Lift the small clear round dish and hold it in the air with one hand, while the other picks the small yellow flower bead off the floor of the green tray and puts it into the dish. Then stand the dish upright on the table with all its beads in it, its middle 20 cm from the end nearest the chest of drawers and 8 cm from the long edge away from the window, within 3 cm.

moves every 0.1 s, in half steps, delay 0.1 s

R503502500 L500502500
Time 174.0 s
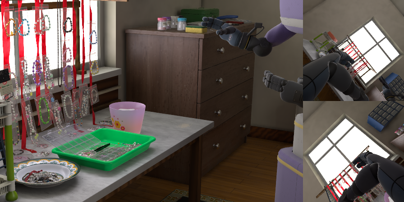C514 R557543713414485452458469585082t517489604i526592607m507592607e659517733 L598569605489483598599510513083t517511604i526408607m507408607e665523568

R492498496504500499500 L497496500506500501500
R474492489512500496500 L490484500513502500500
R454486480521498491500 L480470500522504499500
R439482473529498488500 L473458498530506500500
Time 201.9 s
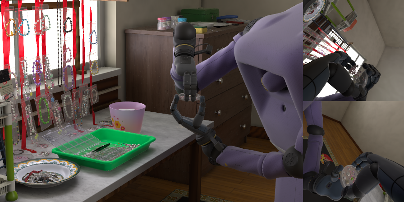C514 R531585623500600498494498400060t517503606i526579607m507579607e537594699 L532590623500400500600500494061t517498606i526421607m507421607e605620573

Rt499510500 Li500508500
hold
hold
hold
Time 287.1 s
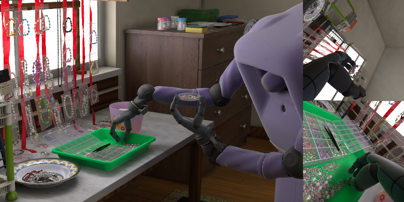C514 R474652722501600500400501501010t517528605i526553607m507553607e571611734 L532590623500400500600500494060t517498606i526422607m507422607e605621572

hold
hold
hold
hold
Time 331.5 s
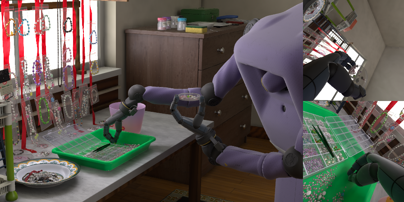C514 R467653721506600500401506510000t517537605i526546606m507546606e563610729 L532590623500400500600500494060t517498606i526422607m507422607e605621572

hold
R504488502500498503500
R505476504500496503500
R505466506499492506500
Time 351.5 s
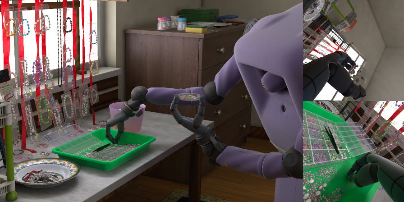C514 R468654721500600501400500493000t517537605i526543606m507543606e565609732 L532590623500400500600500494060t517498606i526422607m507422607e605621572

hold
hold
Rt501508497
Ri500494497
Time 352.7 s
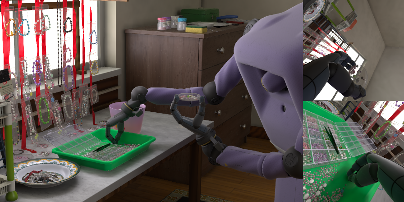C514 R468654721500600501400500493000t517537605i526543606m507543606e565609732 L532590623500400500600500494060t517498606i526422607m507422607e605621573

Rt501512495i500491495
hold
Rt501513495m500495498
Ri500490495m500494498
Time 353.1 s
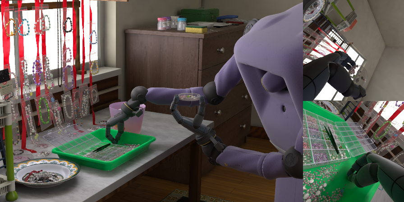C514 R468654721500600501400500493000t517537605i526543606m507543606e565609732 L532590623500400500600500494060t517498606i526422607m507422607e605621572

Rt502514494i500489494
Rm500494497
Rt502515494
hold
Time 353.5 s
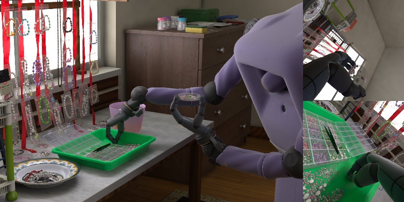C514 R468654721500600501400500493000t517537605i526542606m507542606e565609732 L532590623500400500600500494060t517498606i526422607m507422607e605621572

Rt501513495i500490495
Rt501509496i500493496m500496498
hold
hold
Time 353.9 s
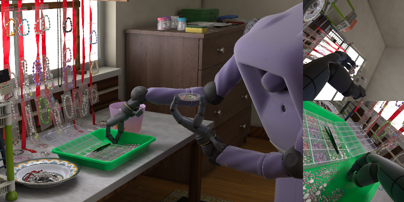C514 R468654721500600501400500493000t517536605i526542606m507542606e565609732 L532590623500400500600500494060t517498606i526422607m507422607e605621572

Rt501510496
Rt501511496i500492496
hold
hold
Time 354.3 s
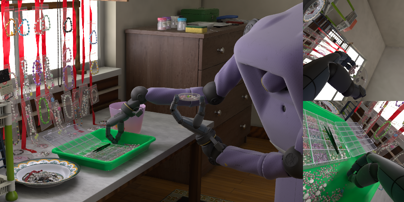C514 R468654721500600501400500493000t517536605i526542606m507542606e565609732 L532590623500400500600500494060t517498606i526422607m507422607e605621572

Rt501512496
Rt501512495i500491495m500495498
Rt501513495
hold
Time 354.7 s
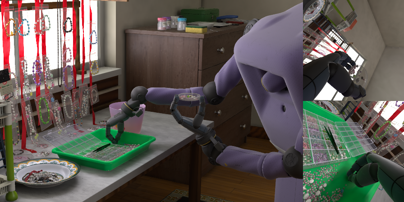C514 R468654721500600501400500493000t517537605i526542606m507542606e565609732 L532590623500400500600500494060t517498606i526422607m507422607e605621572

Rt502514494i500490494
hold
Rm500494497
Rt502515494i500489494
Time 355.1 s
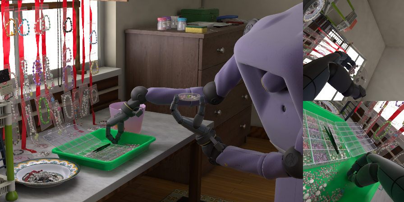C514 R468654721500600501400500493000t517537605i526542606m507542606e565609732 L532590623500400500600500494060t517498606i526422607m507422607e605621572

hold
hold
hold
hold
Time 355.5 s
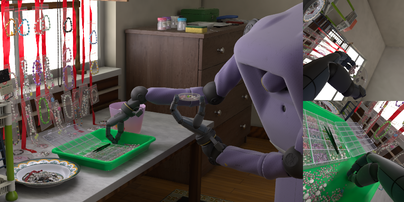C514 R468654721500600501400500493000t517537605i526542606m507542606e565609732 L532590623500400500600500494060t517498606i526422607m507422607e605621573

hold
hold
hold
hold
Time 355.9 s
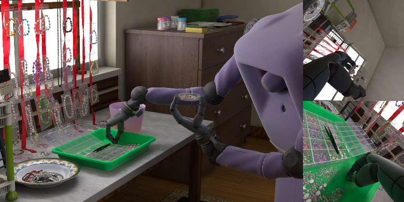C514 R468654721500600501400500493000t517537605i526542606m507542606e565609732 L532590623500400500600500494060t517498606i526422607m507422607e605621572

hold
hold
hold
hold
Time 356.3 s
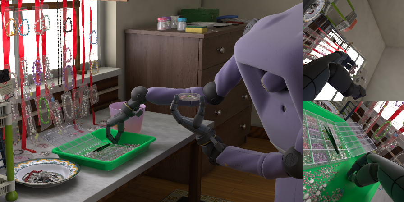C514 R468654721500600501400500493000t517537605i526542606m507542606e565609732 L532590623500400500600500494060t517498606i526422607m507422607e605621572

hold
hold
hold
hold
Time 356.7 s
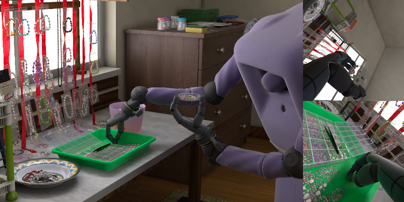C514 R468654721500600501400500493000t517537605i526542606m507542606e565609732 L532590623500400500600500494060t517498606i526422607m507422607e605621572

hold
hold
hold
hold
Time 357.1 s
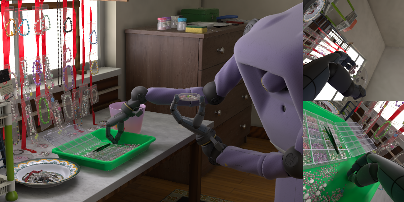C514 R468654721500600501400500493000t517537605i526542606m507542606e565609732 L532590623500400500600500494060t517498606i526422607m507422607e605621572

hold
Rt503521490i500485491m500492496
Rt503522488i500484490
Rm500491495
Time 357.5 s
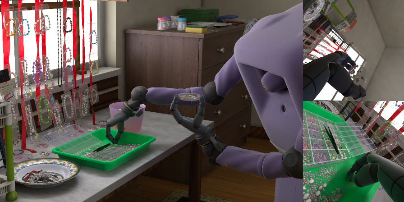C514 R468654721500600501400500493000t517537605i526542606m507542606e565609732 L532590623500400500600500494060t517498606i526422607m507422607e605621572

Rt502516493i500488494m500494497
Rt502514494i500490494
hold
hold
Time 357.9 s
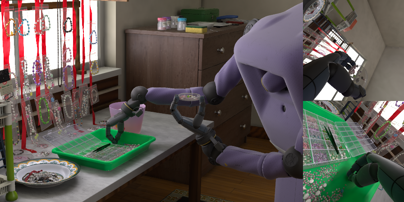C514 R468654721500600501400500493000t517537605i526542606m507542606e565609732 L532590623500400500600500494060t517498606i526422607m507422607e605621572

Ri500489494
Rt502515493
Rt502516493i500488493
Rt502517493
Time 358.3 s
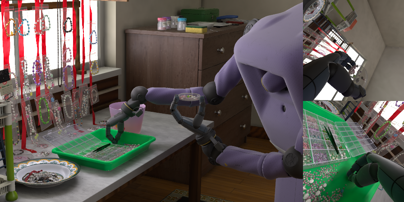C514 R468654721500600501400500493000t517537605i526542606m507542606e565609732 L532590623500400500600500494060t517498606i526422607m507422607e605621572

Rt502517492m500493496
Rt502518491i500487492
Rt502519491
Ri500486492
